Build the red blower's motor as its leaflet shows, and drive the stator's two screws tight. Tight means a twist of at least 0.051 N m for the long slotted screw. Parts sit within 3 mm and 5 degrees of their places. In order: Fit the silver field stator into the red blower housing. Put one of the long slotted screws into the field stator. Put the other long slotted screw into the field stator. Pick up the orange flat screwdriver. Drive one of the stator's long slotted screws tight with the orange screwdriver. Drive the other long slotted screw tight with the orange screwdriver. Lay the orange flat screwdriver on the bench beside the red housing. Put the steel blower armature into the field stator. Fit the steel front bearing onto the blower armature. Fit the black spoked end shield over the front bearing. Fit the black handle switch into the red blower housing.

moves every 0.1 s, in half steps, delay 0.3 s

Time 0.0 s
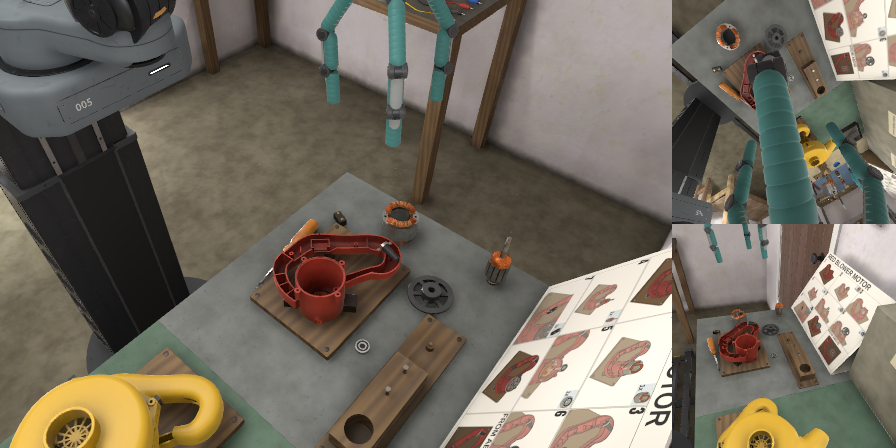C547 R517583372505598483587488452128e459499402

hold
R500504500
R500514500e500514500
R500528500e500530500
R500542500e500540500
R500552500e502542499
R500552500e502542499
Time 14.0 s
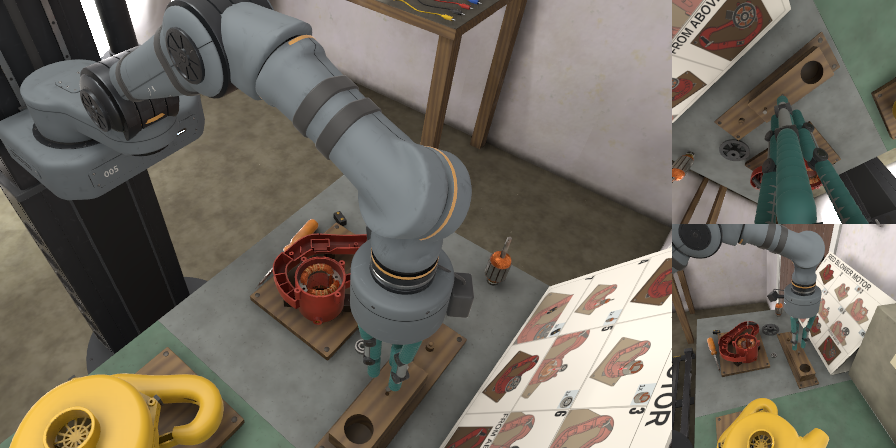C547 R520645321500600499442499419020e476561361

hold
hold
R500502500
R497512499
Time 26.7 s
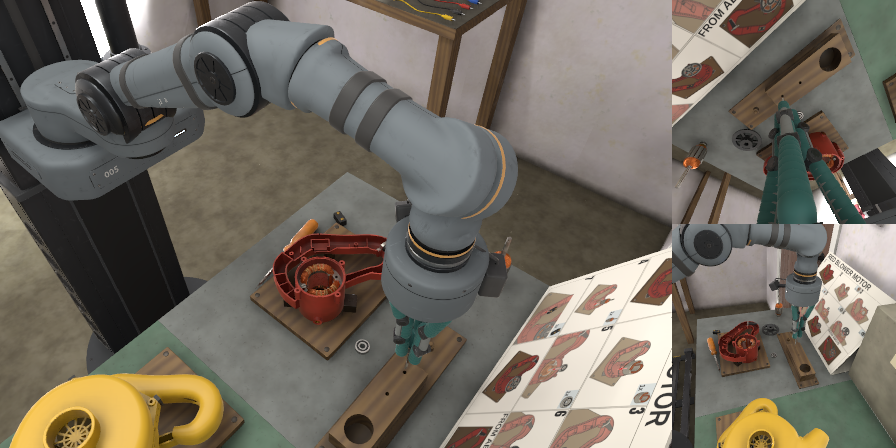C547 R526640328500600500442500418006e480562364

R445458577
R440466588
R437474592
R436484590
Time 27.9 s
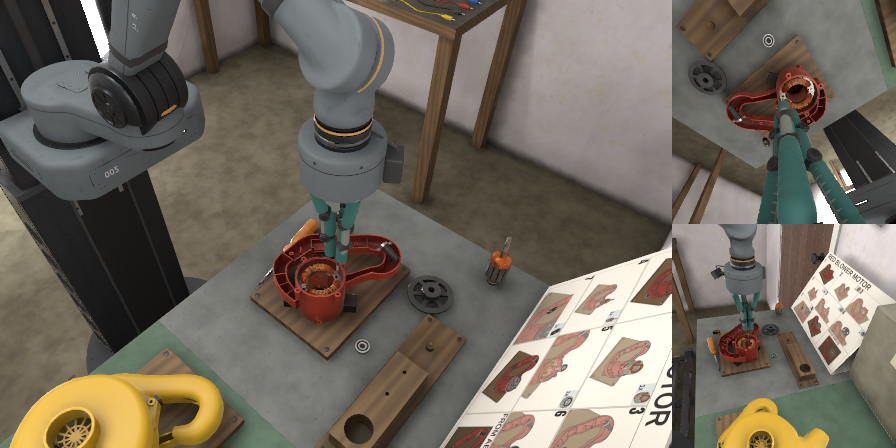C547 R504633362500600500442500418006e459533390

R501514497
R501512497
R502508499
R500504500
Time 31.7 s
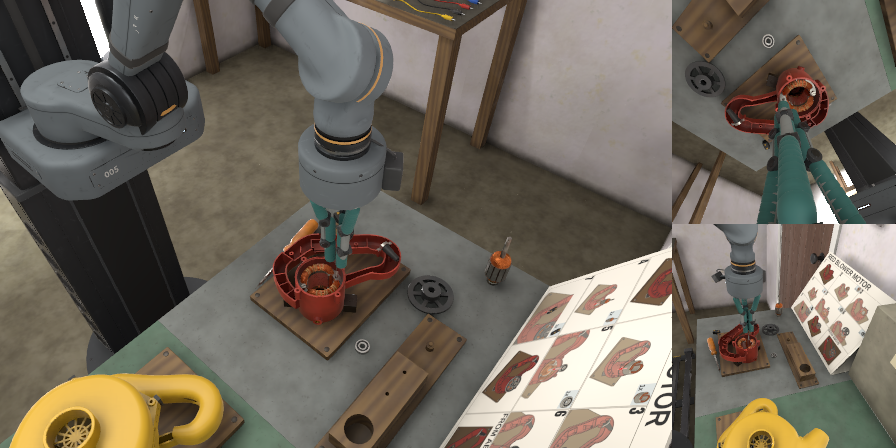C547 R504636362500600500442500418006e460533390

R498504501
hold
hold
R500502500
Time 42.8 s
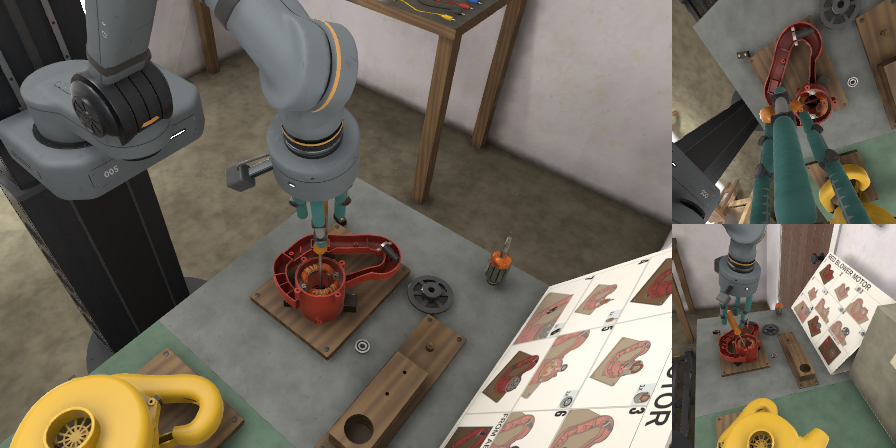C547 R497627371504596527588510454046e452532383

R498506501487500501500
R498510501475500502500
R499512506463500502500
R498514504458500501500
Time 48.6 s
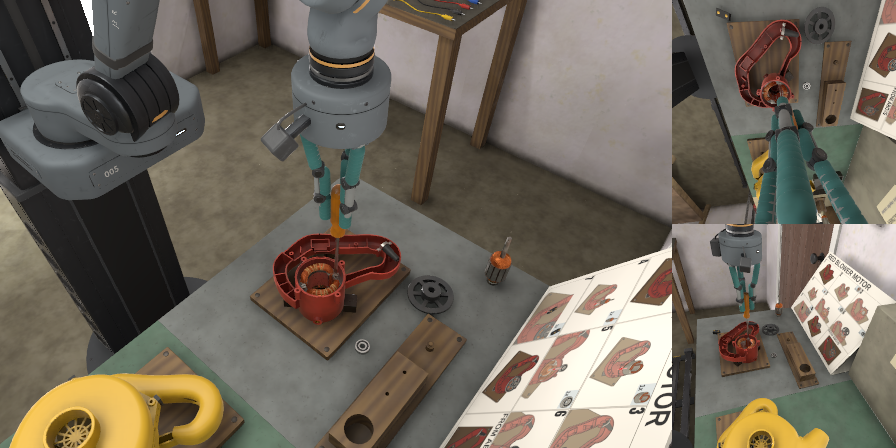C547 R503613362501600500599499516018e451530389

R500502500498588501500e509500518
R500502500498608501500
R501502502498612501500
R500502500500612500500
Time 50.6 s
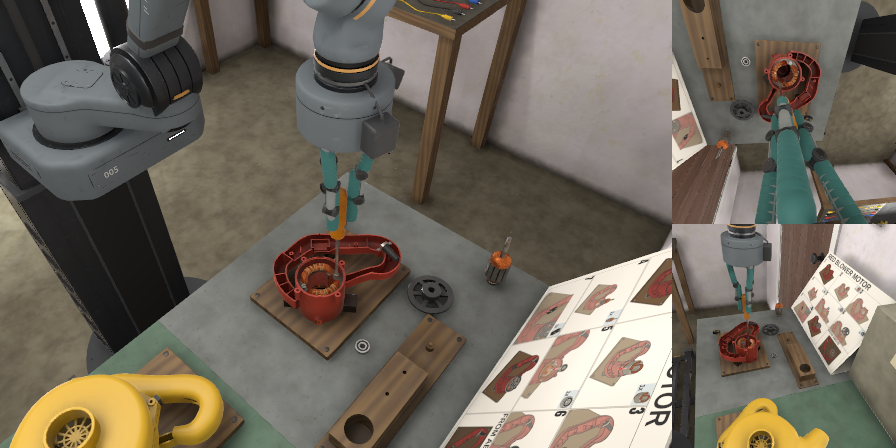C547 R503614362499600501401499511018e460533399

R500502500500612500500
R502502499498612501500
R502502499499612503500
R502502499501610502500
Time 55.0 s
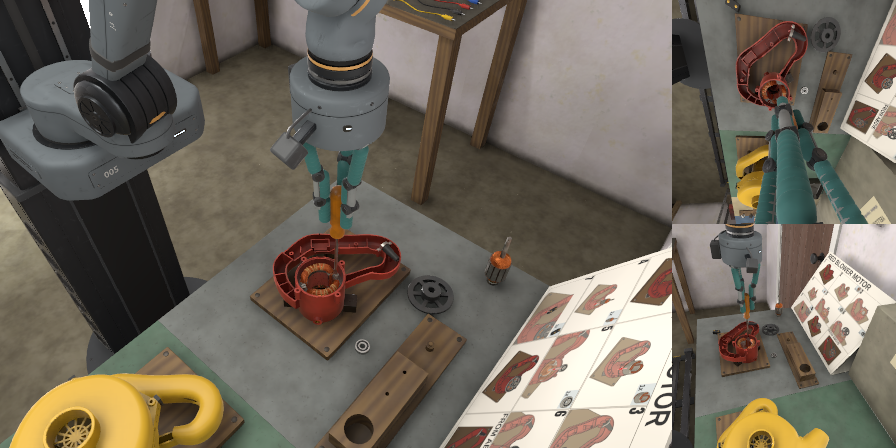C547 R503614362501600501598499519018e451530389

R500502500501612502500
R500502500500612500500
R500502500500614500500e515502519
R500502500498612501500
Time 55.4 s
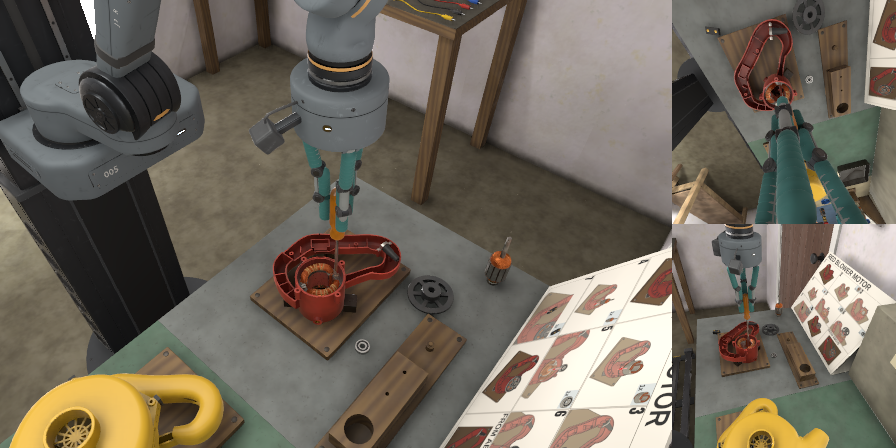C547 R503614362501600499590499456018e452530392

R503502501499610503500
R502502499501612502500
R499502498500614500500
R500502500498612501500
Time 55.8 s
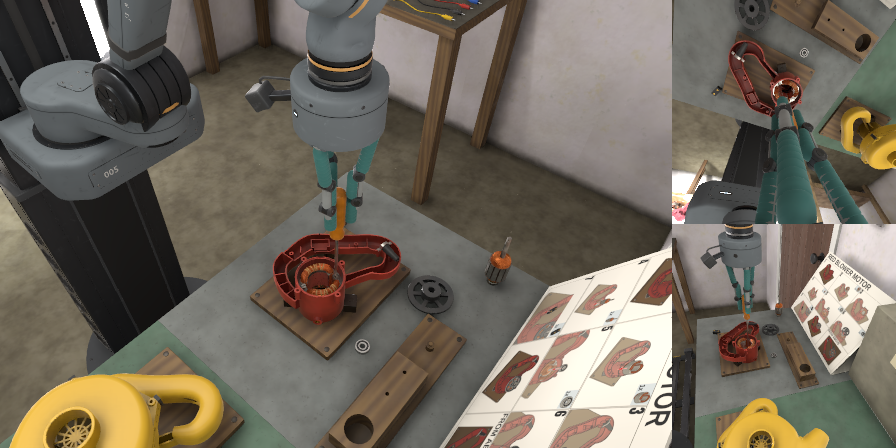C547 R503614362500600499528499404018e455530396

R500502500498610501500
R502502499498612501500
R502502499498612501500
R502502499498612501500
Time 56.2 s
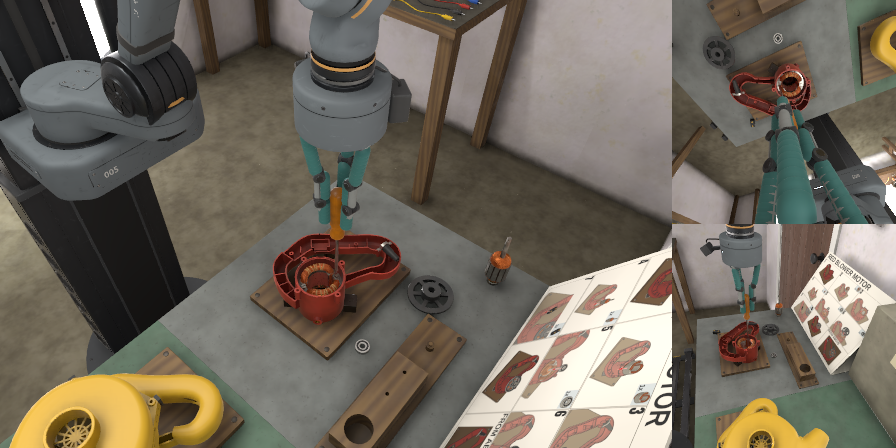C547 R503614362499600499447499415018e457531397

R502502499498612501500
R499502498498612501500
R499502498498612501500
R499502498498610501500
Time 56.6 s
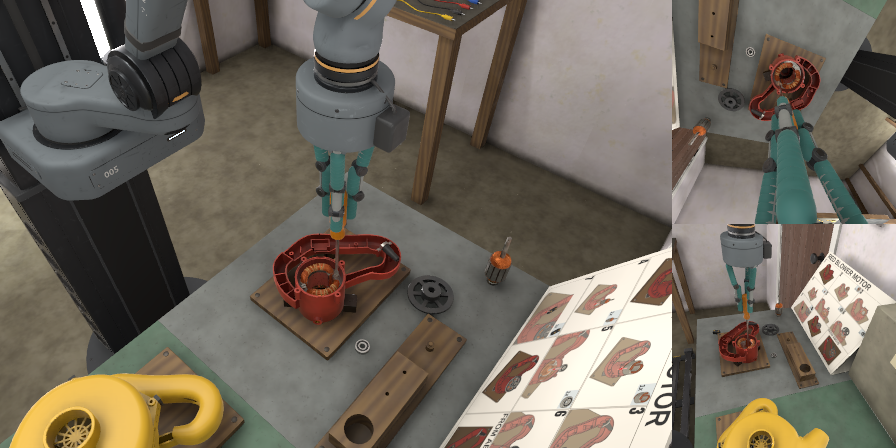C547 R503614362499600500402499483018e459532399

R502502499498612501500
R502502499499612503500
R502502499499612503500
R500502500498612501500
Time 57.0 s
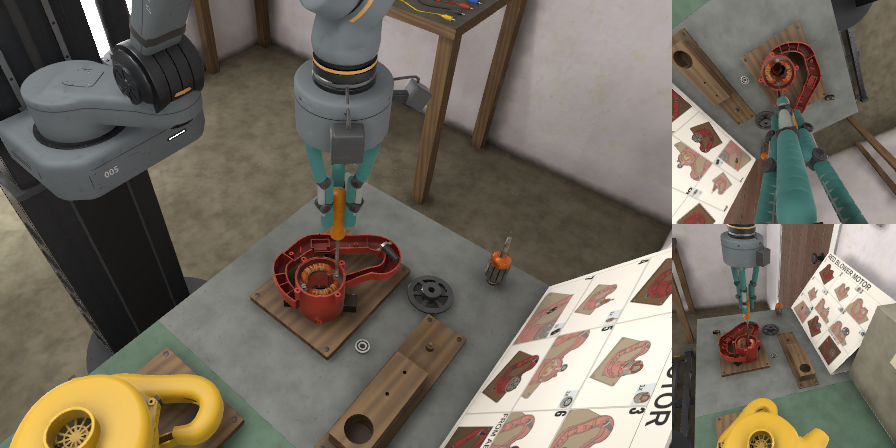C547 R503614362500600501421499561018e460533400

R500502500498610501500
R500502500499612503500
R502502499499612503500
R500502500499612503500
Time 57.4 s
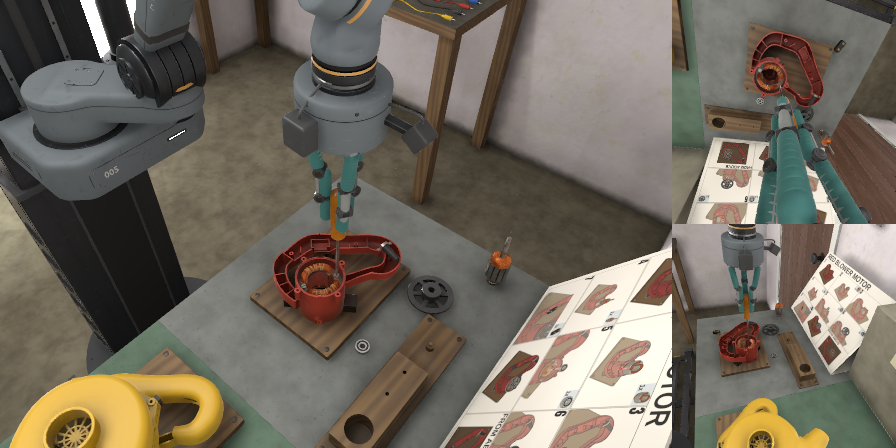C547 R503614362501600502493499600018e461534402

R500502500501604502500
R500502500501566502500
R500502500501524502500
hold
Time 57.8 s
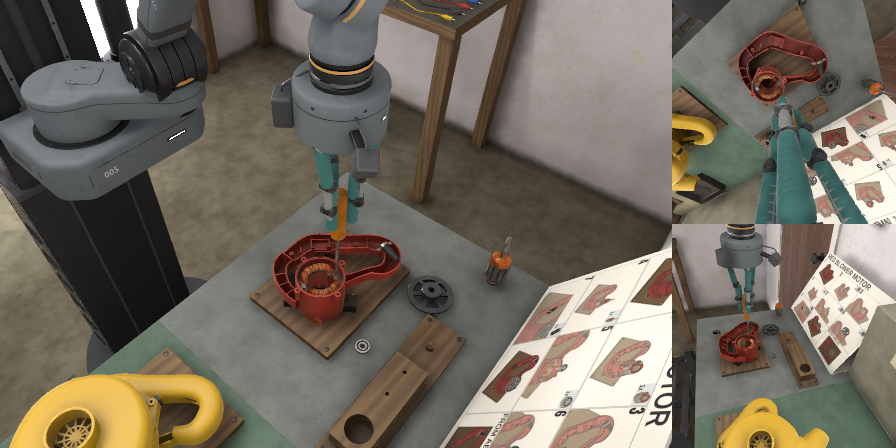C547 R503614362501600501569498572018e461535403

hold
R500498500500492500500
R500494500500476500500
R500494500500442500500
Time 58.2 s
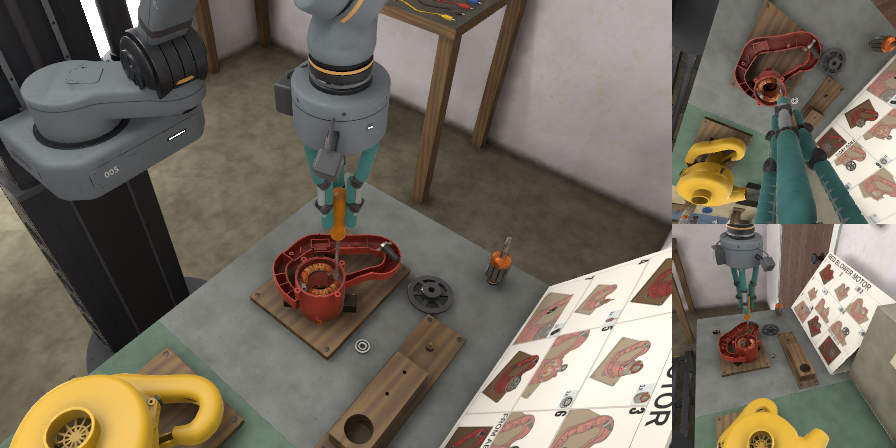C547 R503614362501600501582498557018e461535403

R500496500500408500500e503500498
R499498498502392499500
R500498500501390497500
R500500500499390498500
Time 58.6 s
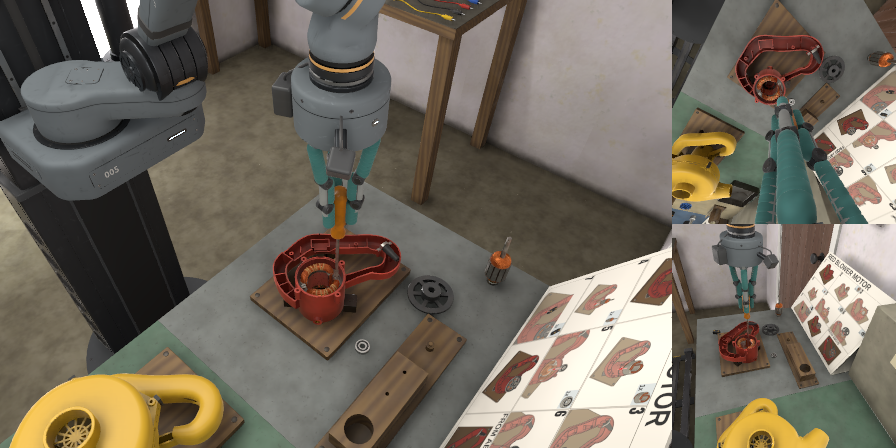C547 R503613362501600501561499579018e461535403

R500500500499390498500
R501500502502390499500
R500500500502388499500
R499500498502390499500
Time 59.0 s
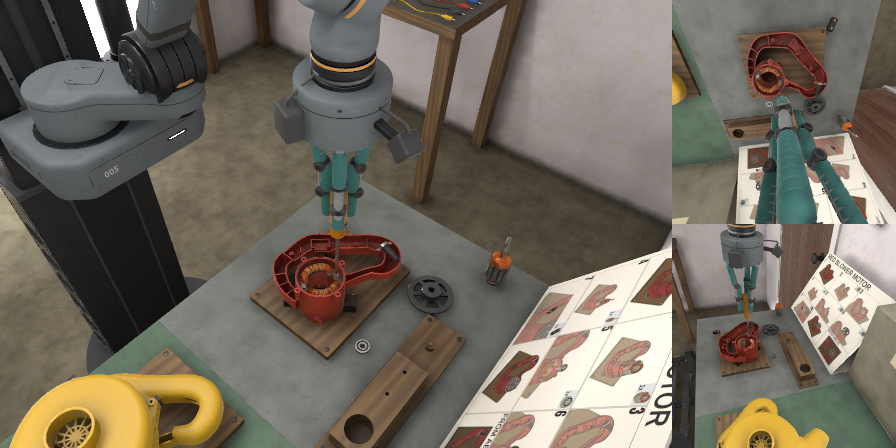C547 R503613362500600501483499599018e461534402

R500500500502390499500
R500498500501390497500
R500500500501388497500
R500500500500388500500
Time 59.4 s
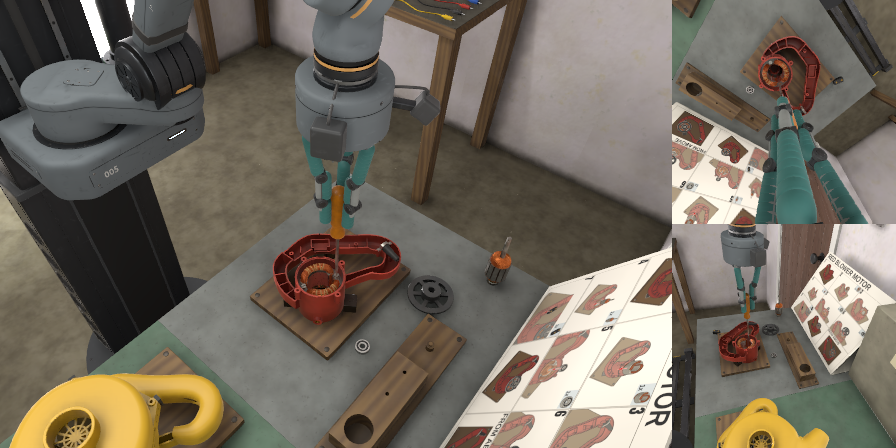C547 R503613362499600501416498554018e460533400

R500500500500390500500
R500500500502390499500
R498500501502390499500
R499498498502390499500
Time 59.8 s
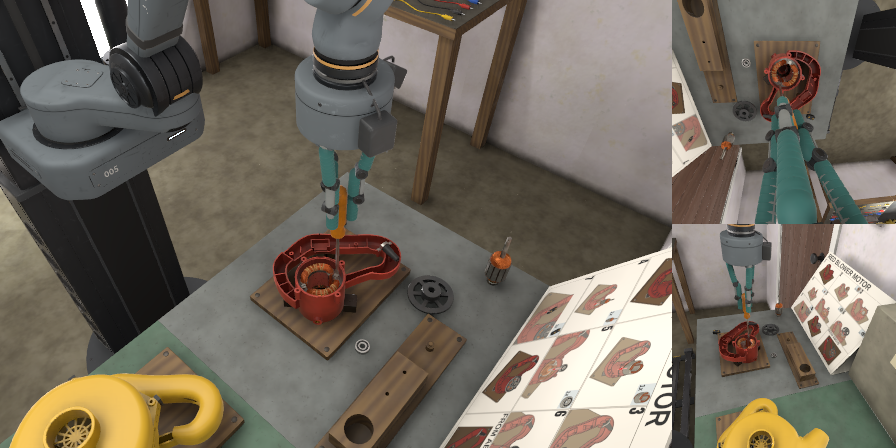C547 R503613362499600499403498475018e458531398

R500500500502390499500
R500500500502390499500e492498495
R500500500502390499500
R500500500500388500500
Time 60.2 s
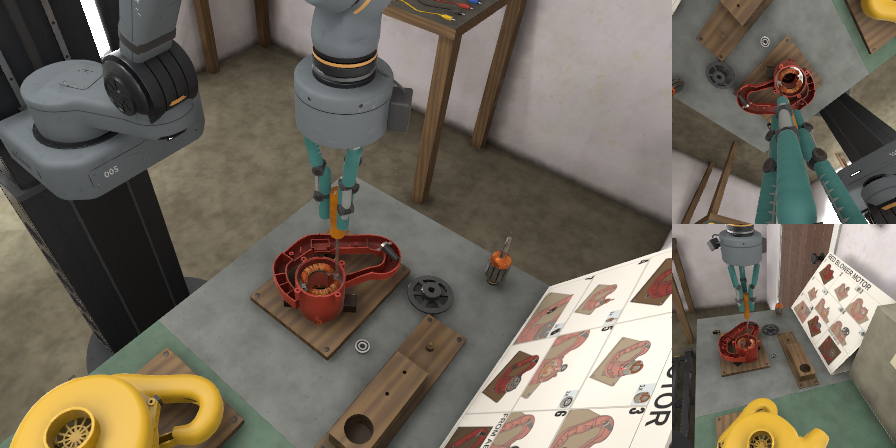C547 R503613362500600499453499412018e456530396

R499500498499390498500
R499500498501390497500
R498500501502388499500
R498500501500390500500
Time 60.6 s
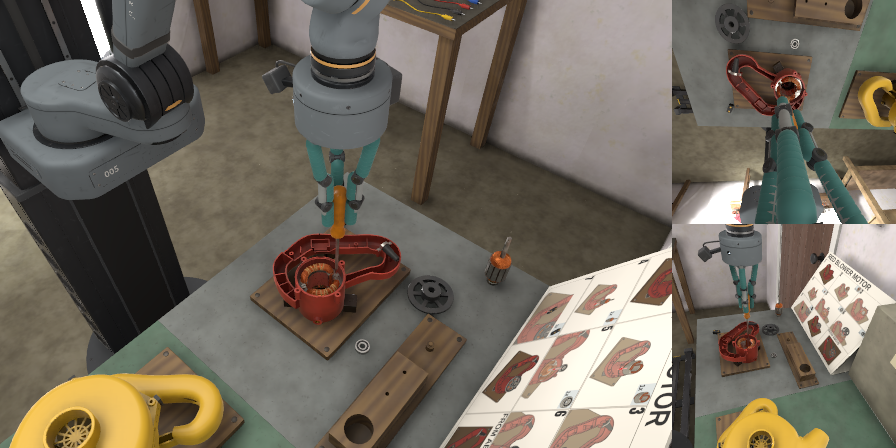C547 R503613362500600499533499406018e454530395

R500500500500390500500
R500500500502390499500
R500500500502396499500
R500504500502436499500
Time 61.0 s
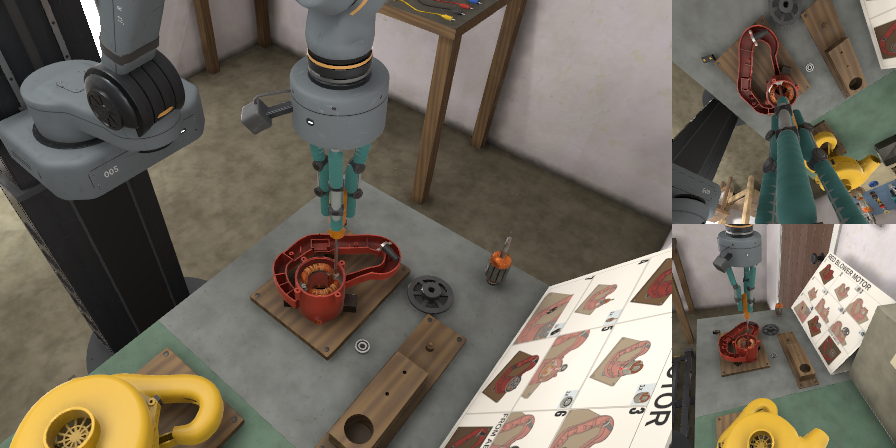C547 R503613362501600499592499461018e452530391

R500506500500484500500
R500504500500544500500
R500502500500588500500
R501502502498608501500
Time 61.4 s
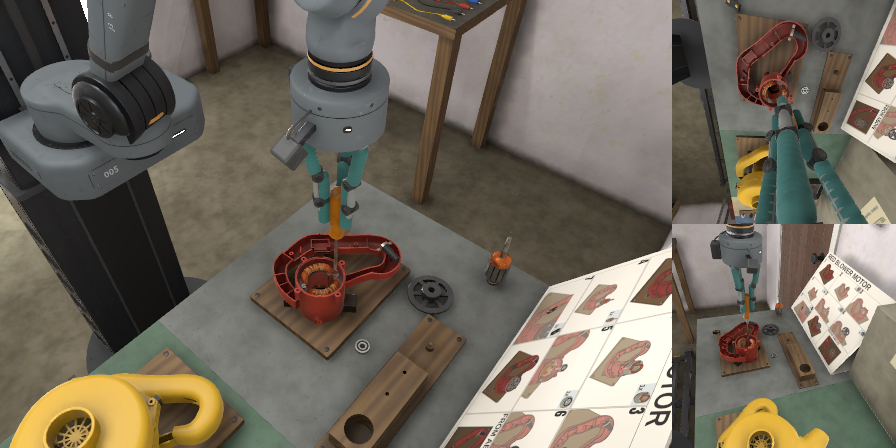C547 R503614362501600501598499519018e451530389

R503502501498612501500e512500523
R502502499498612501500
R502502499498612501500
R501502497498612501500
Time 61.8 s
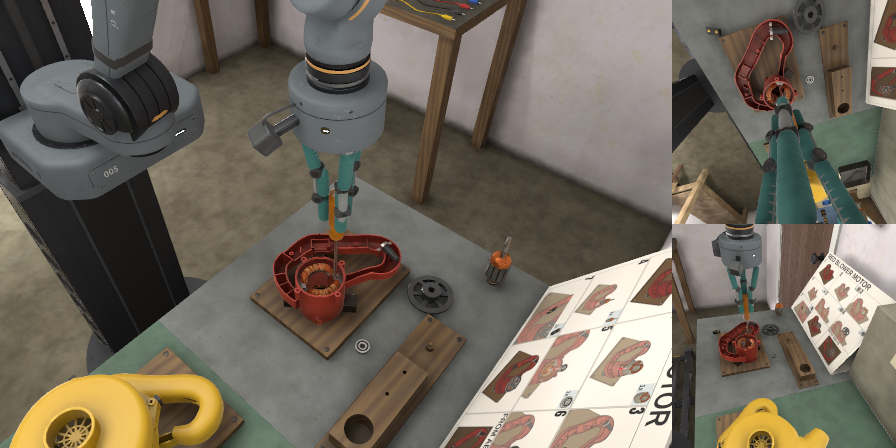C547 R503614362501600500590499456018e453530392

R501502497500612500500
R501502497498612501500
R501502497498612501500
R501502497498612501500
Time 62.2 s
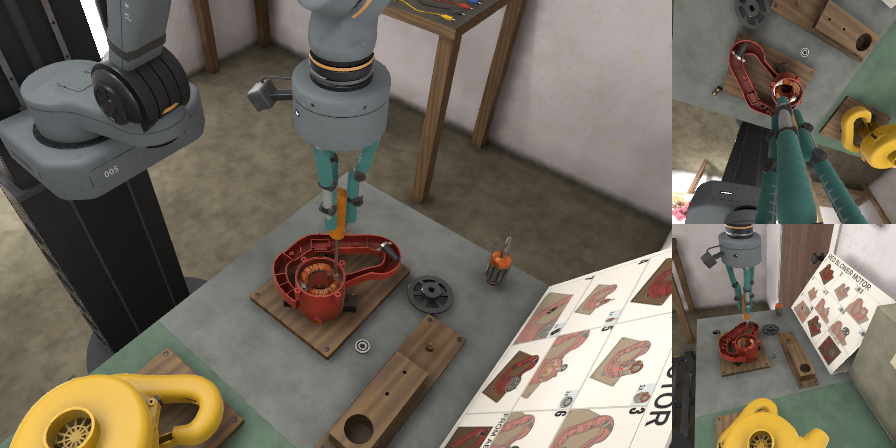C547 R503614362500600499527499404018e455530395

R499502498498612501500
R499502498497612502500
R499502498498612504500
R499502498499612503500
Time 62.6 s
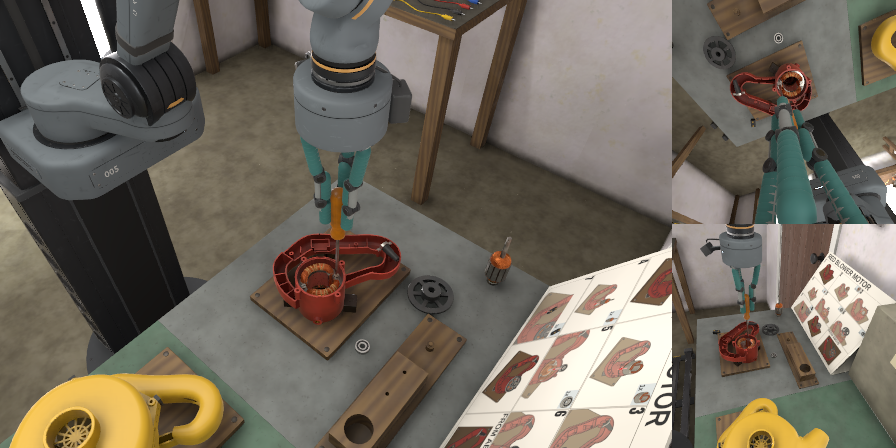C547 R503614362500600500447500415018e457531397

R499502498499612503500
R499502498499612503500
R500502500499612503500
R498502501499612503500
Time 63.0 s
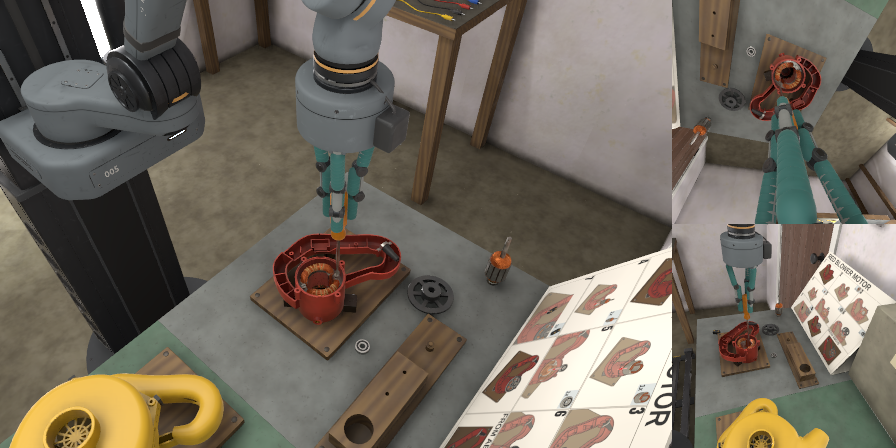C547 R503614362499600500401500483018e459532398

R498502501499612503500
R500502500499610503500
R500502500499612503500
R500502500499612503500
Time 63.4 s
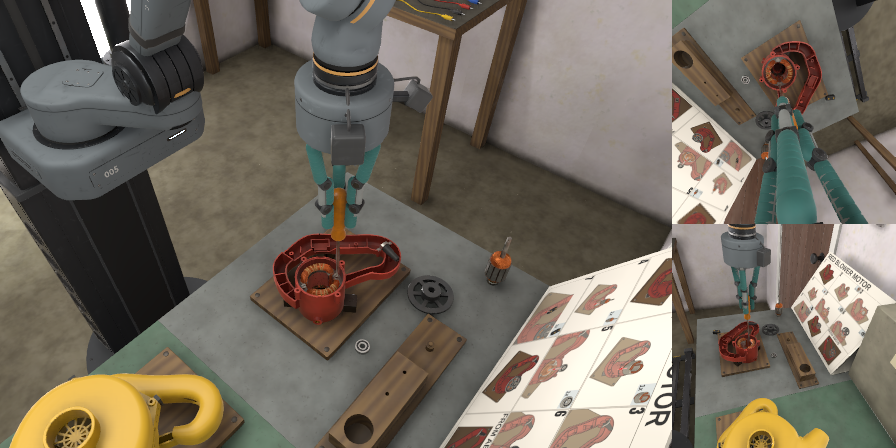C547 R503614362500600501421499562018e460533400

R500502500499612503500e509510511
R500502500501612502500
R501502502501612502500
R501502502499612503500
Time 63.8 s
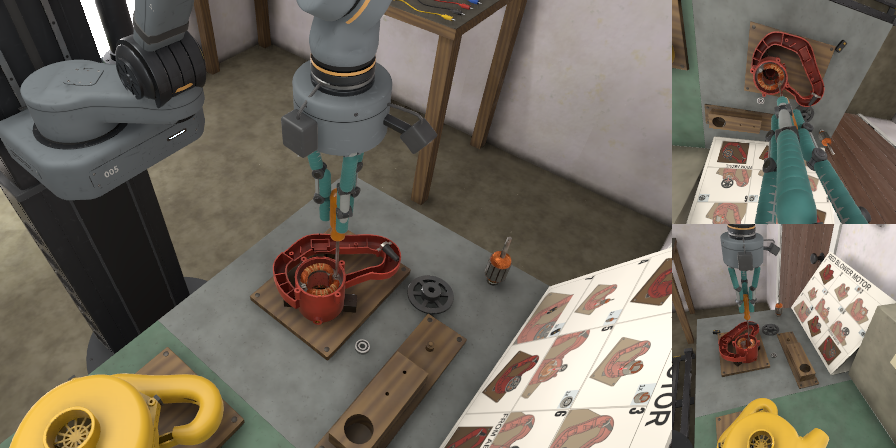C547 R503614362500600501493499600018e461534401

R501502502501606502500
R500502500500564500500
R500502500500524500500
hold
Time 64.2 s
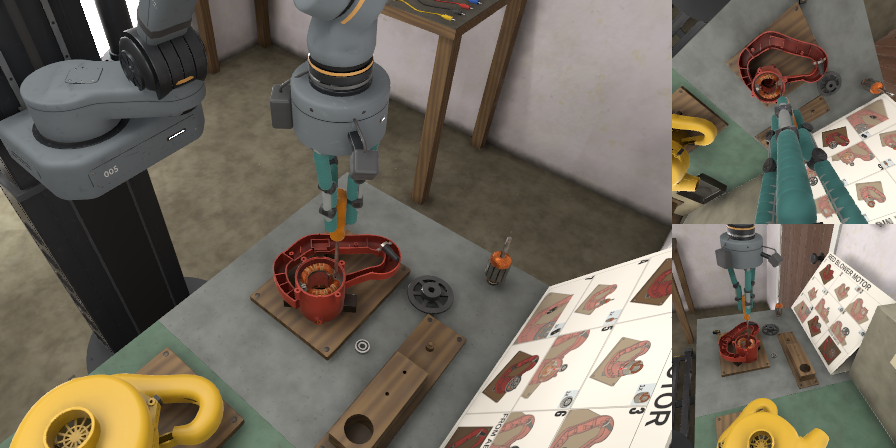C547 R503614362501600501569499572018e461535403

R502502499
hold
R502498499502492499500
R502494499502478499500
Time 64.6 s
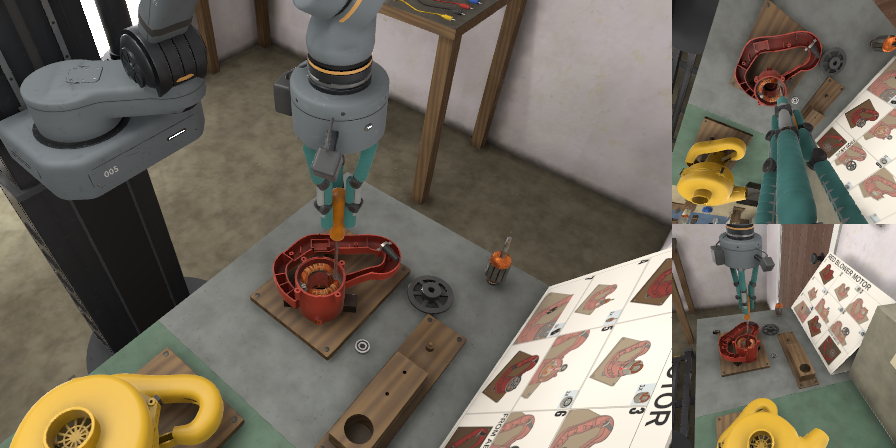C547 R503614362501600501582499557018e462536404

R503494501500442500500
R500496500500408500500
R500498500501392497500
R499498498501390497500
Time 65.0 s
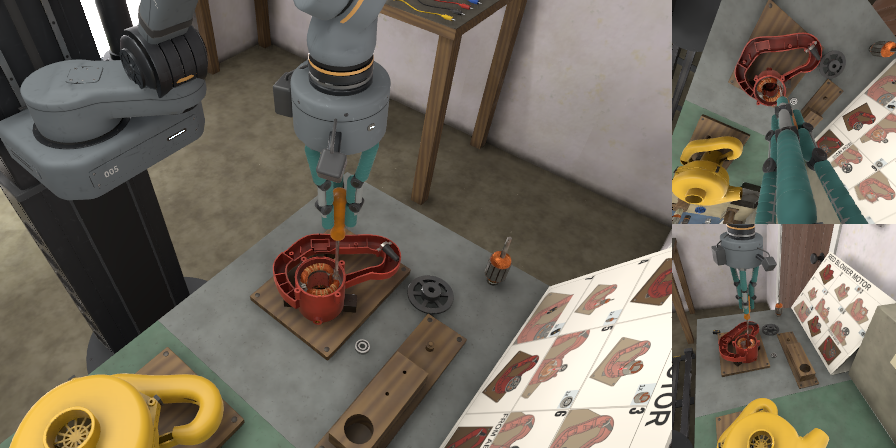C547 R503614362501600502574498567018e462535403

R499500498500390500500
R500500500500390500500
R501500502502390499500
R500498500501390497500
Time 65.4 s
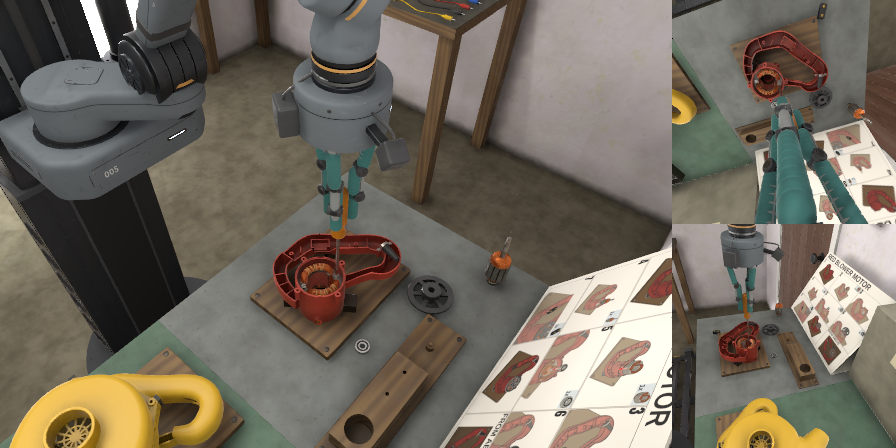C547 R503613362500600501504499600018e461534401

R498500501501390497500
R500500500502388499500
R500500500502388499500
R499500498502390499500e497498499
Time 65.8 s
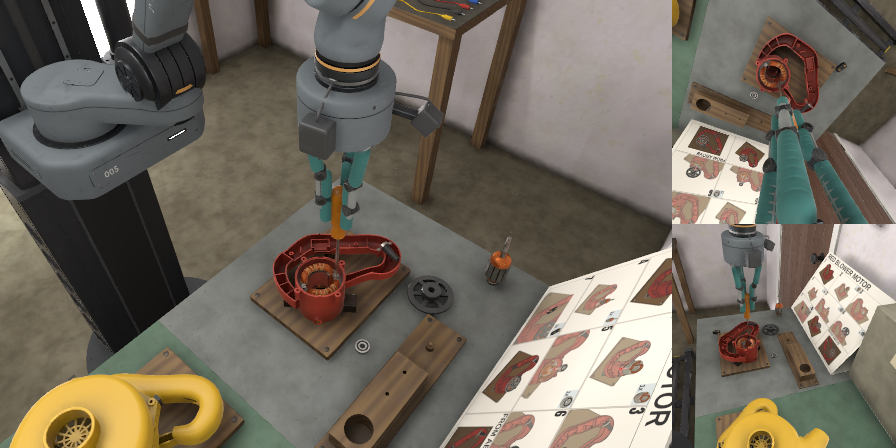C547 R503613362499600500429499571018e460533400

R498500501502392499500
R501498502500390500500
R500500500499388498500
R499500498502390499500
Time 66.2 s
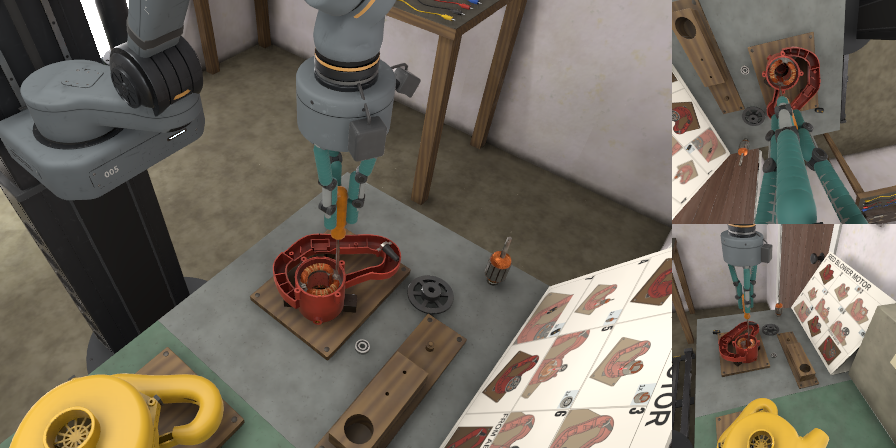C547 R503614362499600500400499496018e459532399

R499500498502390499500
R500500500502390499500
R501500502502390499500
R500500500502390499500
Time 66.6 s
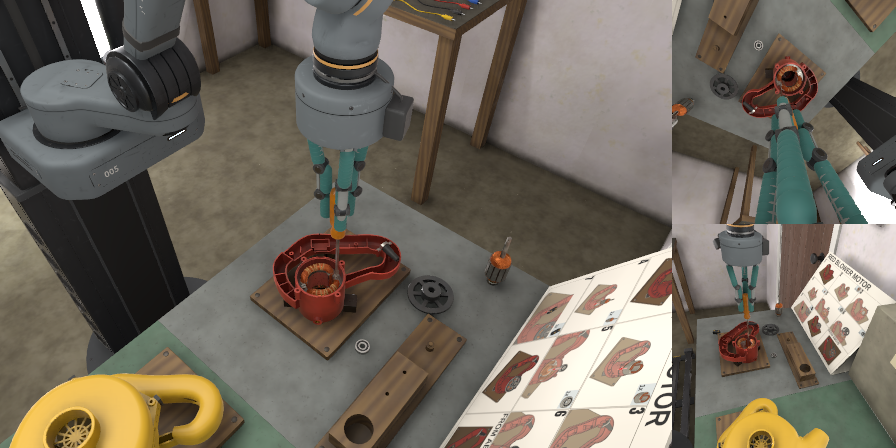C547 R503613362499600499436499424018e457531397

R500500500502390499500
R500500500501390497500
R500500500501388497500
R498500501500388500500
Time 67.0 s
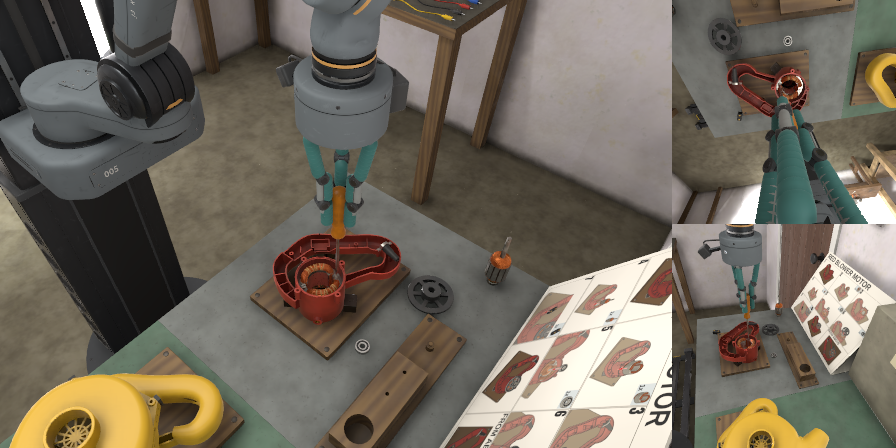C547 R503614362500600499513499401018e455530395

R500500500500390500500
R500500500502390499500
R500500500502390499500
R500500500501398497500
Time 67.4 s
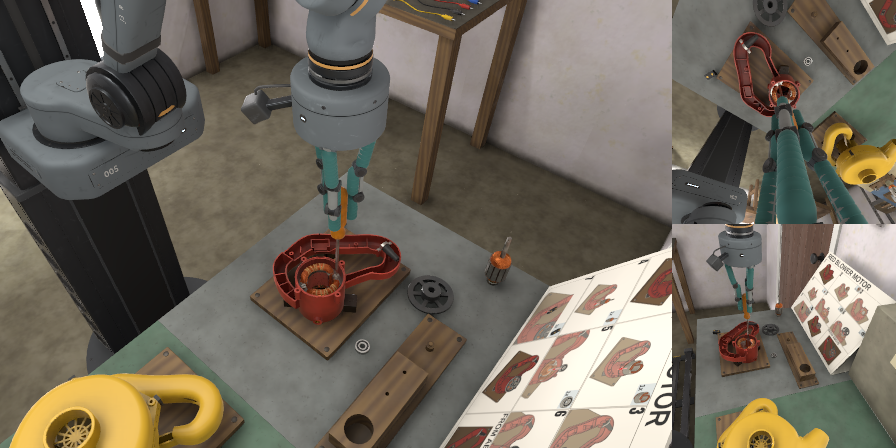C547 R503614362501600499582499443018e452530392

R500502500501436497500
R500506500500484500500
R500506500500542500500
R500502500498588501500
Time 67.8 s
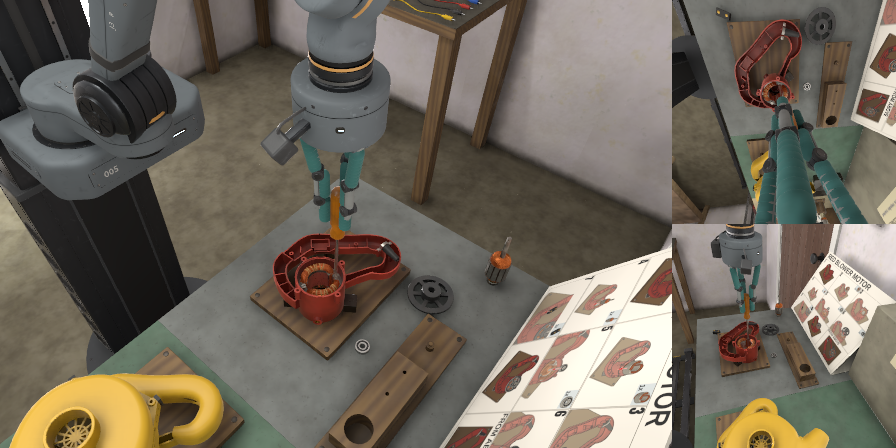C547 R503614362502600501599498515018e451530389

R500502500498608501500e509500522
R500502500499610503500
R501502502501614502500
R500502500500612500500
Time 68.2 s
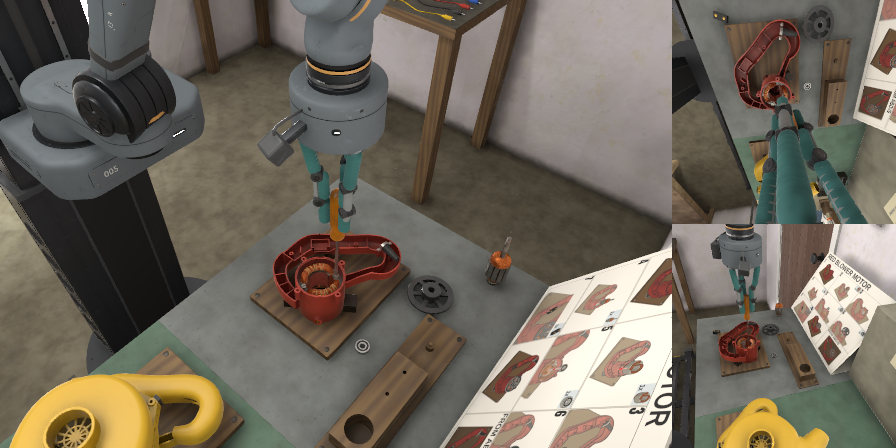C547 R503614362502600500597498476018e452530391

R500502500500612500500
R502502499500612500500
R502502499499612503500
R502502499498612501500
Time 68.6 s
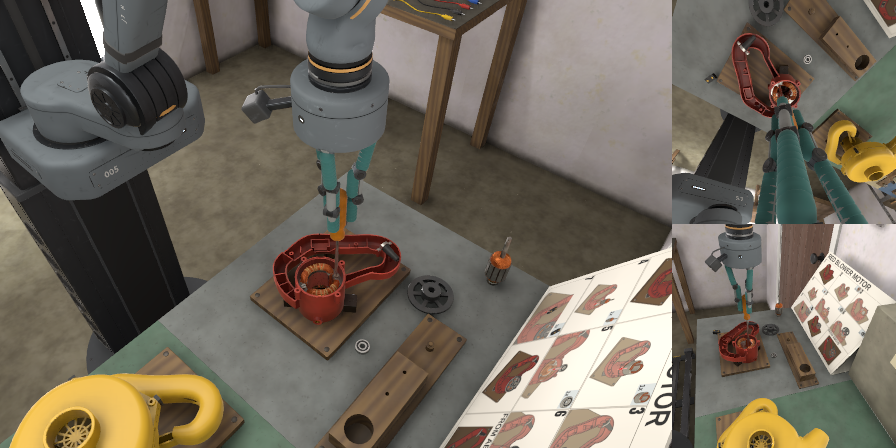C547 R503614362501600499547498412018e454530394

R500502500498614501500
R500502500500612500500
R500502500500612500500
R502502499498612501500
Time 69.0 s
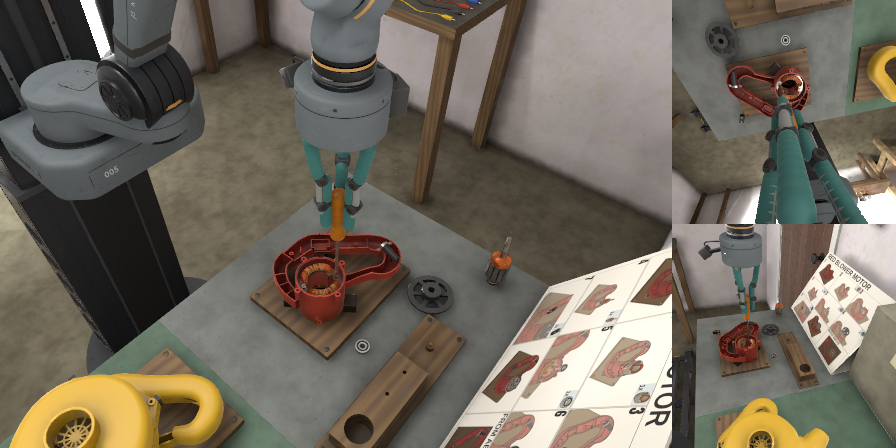C547 R503614362500600499466498406018e456531396

R502502499498612501500
R502502499498610501500
R500502500498612501500
R500502500498612501500
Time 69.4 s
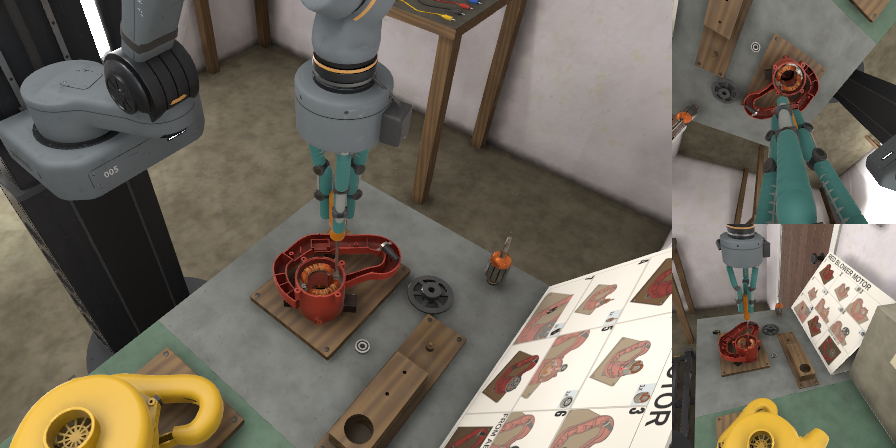C547 R503615362498600500407498463018e458532398

R500502500498612501500
R502502499498612501500
R501502497498612501500
R501502497498612501500e507508512
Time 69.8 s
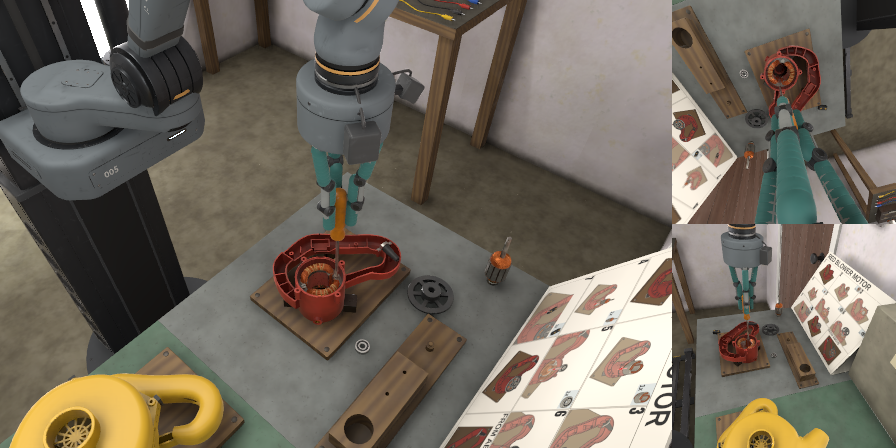C547 R503615362498600501410498544018e460533399

R500502500498610501500
R500502500498612501500
R500502500498612501500
R502502499501612502500
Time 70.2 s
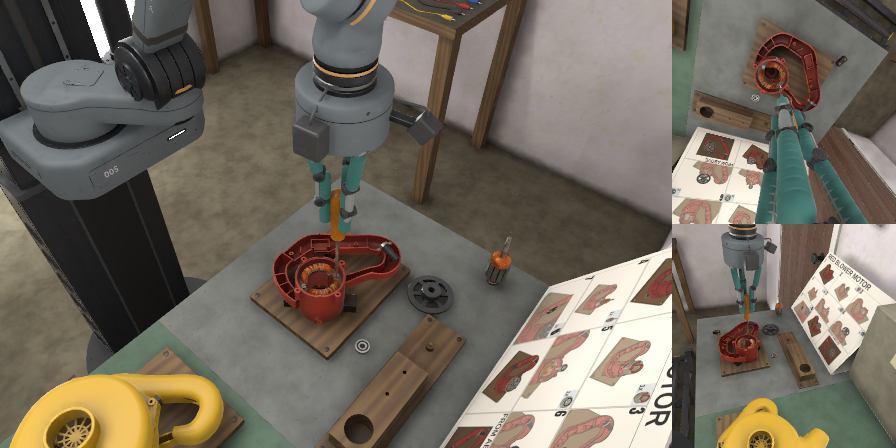C547 R503615362499600502473498596018e461534401

R502502499499612503500
R500502500499604503500
R500502500500566500500
R500502500500524500500
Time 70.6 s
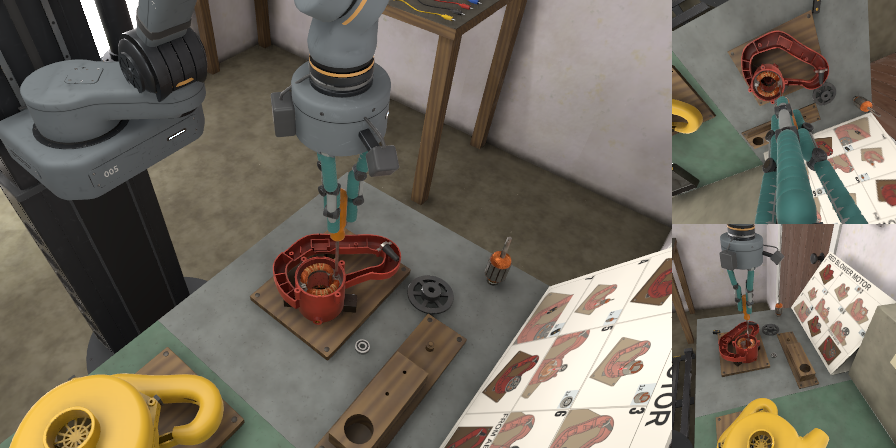C547 R503615362501600502553498585018e462535402

hold
hold
R500498500500492500500
R500494500500478500500
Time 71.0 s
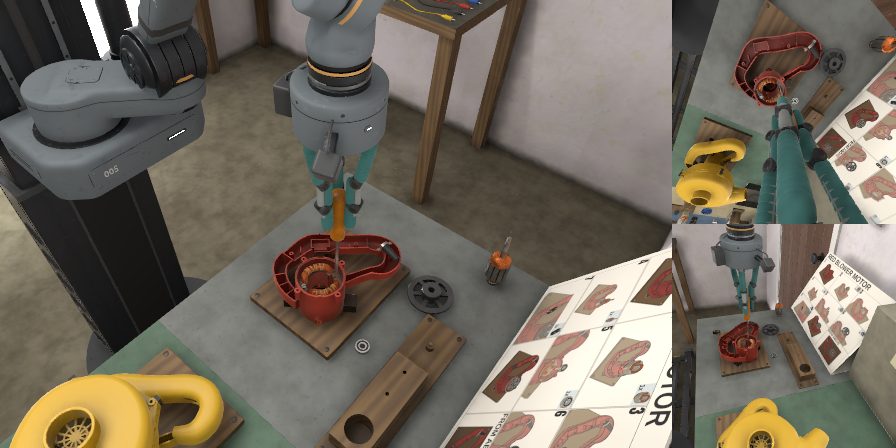C547 R503615362501600501582498557018e461535403

R502494499500442500500
R502496499500408500500
R500498500502392499500
R500498500501392497500
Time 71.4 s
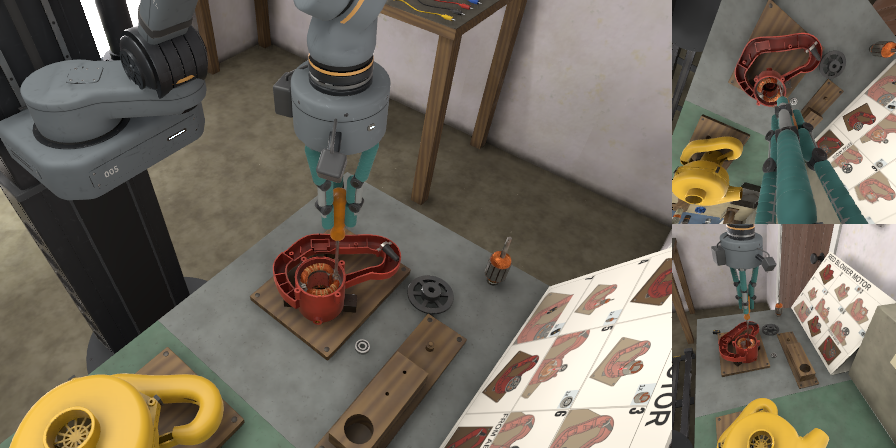C547 R503614362501600501574499567018e461535403

R500500500501392497500
R498500501500390500500
R499500498500388500500
R499500498502390499500
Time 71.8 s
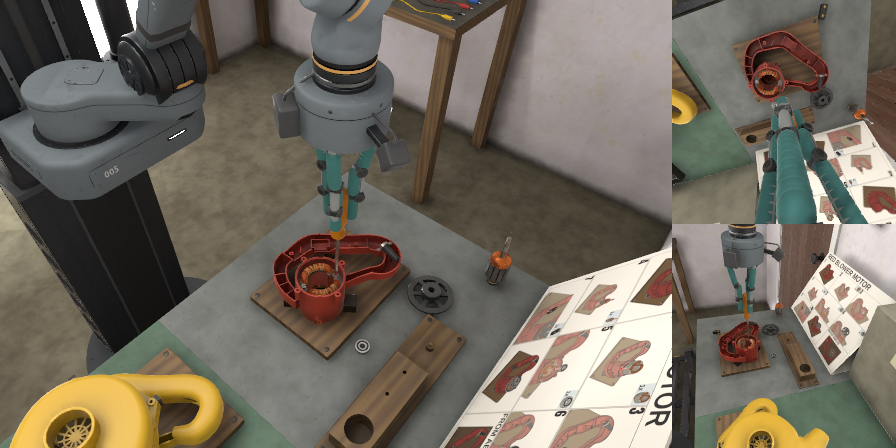C547 R503614362500600501504499600018e461534401

R500500500502390499500
R500500500501390497500e497498499
R501500502502388499500
R501498502502390499500
